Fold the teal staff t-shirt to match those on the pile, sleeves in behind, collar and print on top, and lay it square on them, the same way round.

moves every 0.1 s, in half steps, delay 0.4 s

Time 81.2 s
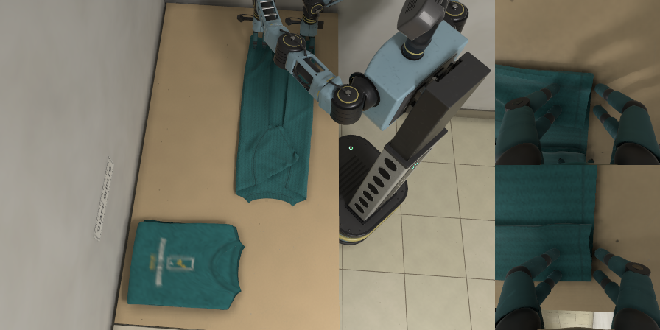C568 R561910545500600495509505599049t519467631i519532631m481532631r481467631e633833562 L516910549500600495508505600049t519532632i519467631m481468631r481532631e536835480

hold
hold
L503496493
R501498497
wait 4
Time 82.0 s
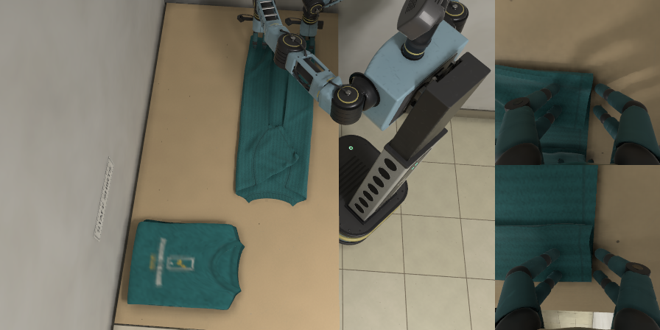C568 R561911545500600495508505600049t519467631i519532631m481532631r481467631e633833562 L516911549499600495508505600049t519532632i519467631m481468631r481532631e536835480

R502500499 L502500496
R502504499 L502504496
R502506499
R502506499 L502504496
R501504497 L501504494
R501504497 L501506494
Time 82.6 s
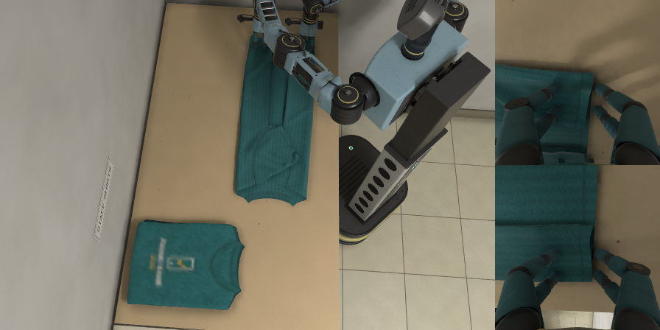C568 R561910545500600495508505600049t519467631i519532631m481532631r481467631e633833562 L516910549499600495508505600049t519532632i519467631m481468631r481532631e535835479

R501506497 L501506494
R502506499
R502506499 L502502496t500501499m500499500
hold
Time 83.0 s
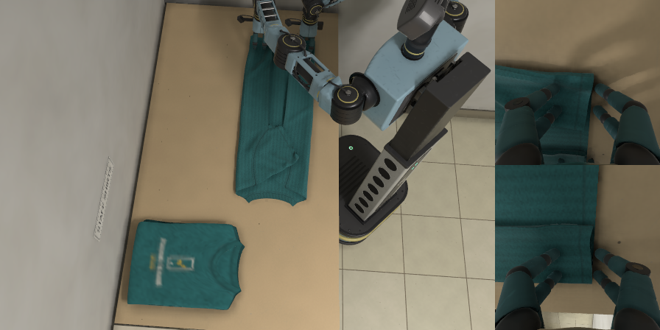C568 R561912545500600495508505600049t519467631i519532631m481532631r481467631e633834562 L516911549499600495508505600049t519532632i519467631m481468631r481532631e536836480

L502504496
Rt499499500
Lr500501500
Rt499500500i500499500m500499500r500501500 Lm500500501r500499500
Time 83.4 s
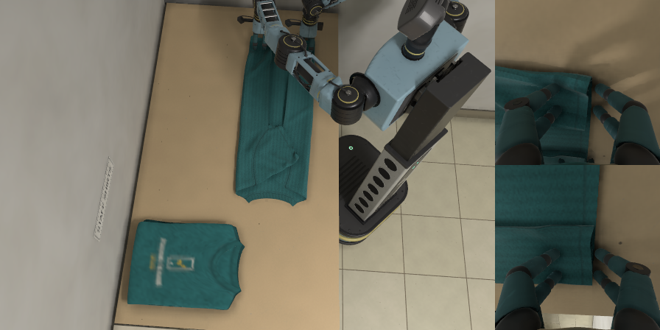C568 R561912545500600495508505600049t519468631i519532631m481532631r481467631e633834562 L516912549499600495508505600049t519532631i519467631m481468631r481532631e537836480

Rt500506499i500491499m500491499r500509499 Lt500496500i500507499m500507499r500493499
Rt500512498i500482497m500482497r500518497 Lt500490499i500516497m500516497r500484497
Rt501516497i500476494m500477494r500524494 Lt500484496i500525493m500524493r500475493
Rt500514497i500481495m500481495r500521494 L501502497500500500500t500487497i500519495m500519495r500481495
Rt500508499i500491498m500491498r500512497 Lt500496500i500505500m500505500r500496500
Rt500503501i500499501m500499501r500503501 L502500499t500501502i500497503m500497503
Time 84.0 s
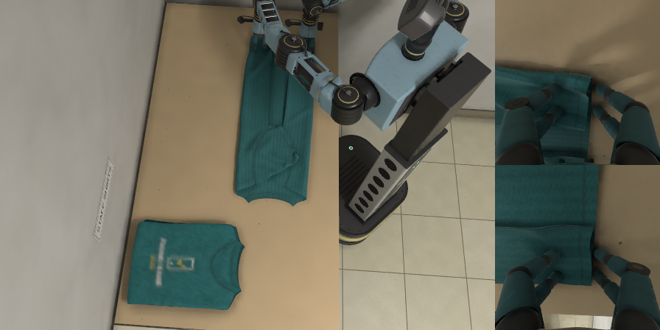C568 R561912545500600495508505600044t518469630i519529630m481529630r481470631e633834562 L516912548499600495508505600046t519531631i519469631m481470631r481530631e537836480

R502502499t500500502i500503503m500503503r500499503 Li500495503r500505503
R502504499i500504503r500498503 L502502496t500501501m500496502r500504502
Rm500503502r500497502 Lt500500501i500497502m500497502
Ri500502501 Li500497502m500496502r500502501
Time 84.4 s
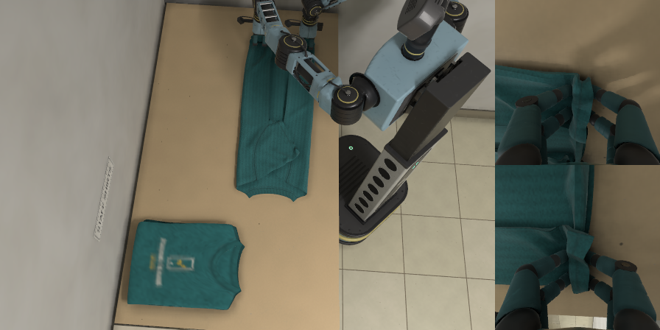C568 R561913545500600495508505599010t518484628i519510626m481511627r481488627e633835562 L516913548499600495508505600017t519519629i519486627m481486627r481513627e537837480

Rt500499501i500502501m500502501 L501506497i500496502
Rm500502501r500496501
Rt500497502i500503501m500504502r500494502 L501504494t500502501i500495502m500495502r500502501
R502504499t500494501i500507501m500508501r500491502 Lt500504501i500493502m500493502r500505501
Rt500491501i500509501m500510501r500489502 Lt500505501i500491502m500491502r500507501
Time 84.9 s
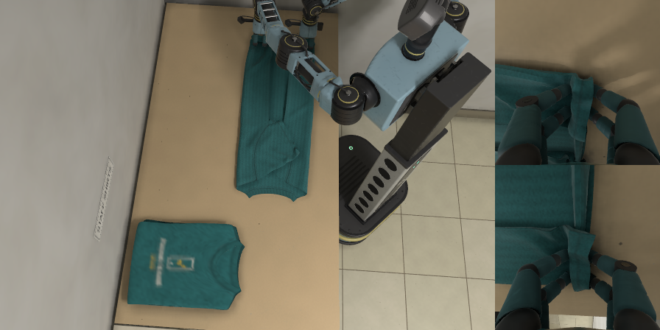C568 R561912545499600495508505600015t518484629i519515630m481514629r481487629e633834562 L516912549499600495508505600020t519520630i519484629m481484629r481518630e537837480

Rt500491501m500510501r500489502 Lt500505500i500491501m500491501
Rt500492501i500505500m500509501r500490501 Lt500505500i500491501m500490501r500505500
Ri500504500m500508501r500491501 L501504497i500492501m500491501r500505500
Rt500496501m500507501 Lt500503500m500492501
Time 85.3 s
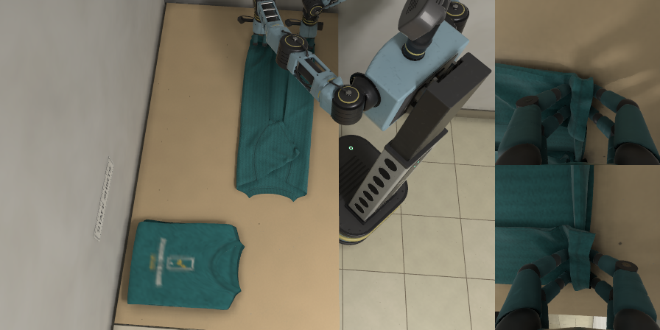C568 R561912545499600495508505599019t518483630i519518631m481516630r481484630e633834562 L516912549499600495508505600022t519521631i519482630m481483630r481520631e537837480

Rt500499501i500501500m500503501r500497501 Lt500501500i500497501m500496501r500501500
Rt500507498i500488497m500490498r500511498 Lt500493498i500510498m500510498r500489497
R501504497t500515495i500476492m500478493r500524493 Lt500484495i500523493m500523493r500476492
Rt500522492i500468486m500469486r500533486 Lt500477492i500534485m500534486r500466485
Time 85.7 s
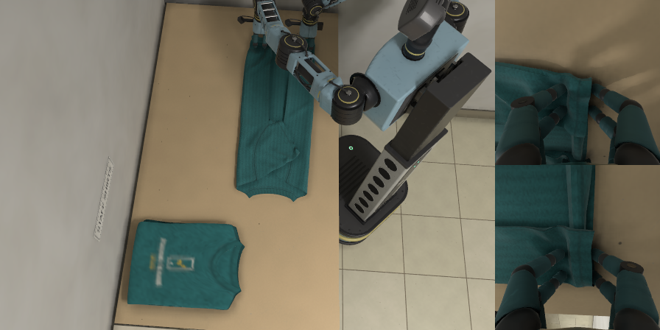C568 R561912545500600495508505600034t518474631i519525631m481524630r481475631e633834562 L516912549499600495508505600034t519526631i519475630m481476630r481525631e537837480

R502502499t500518494i500474488m500474488r500527488 Lt500480492i500531485m500531485r500470485
Rt500510498i500487495m500485494r500516494 Lt500488496i500517492m500518492r500483492
R503502498t500504500i500494499m500491498r500509497 L502502496t500494500i500508498m500511497r500489497
R502504499t500502501i500497500m500495500r500506499 Lt500497501i500504500m500506499r500494499
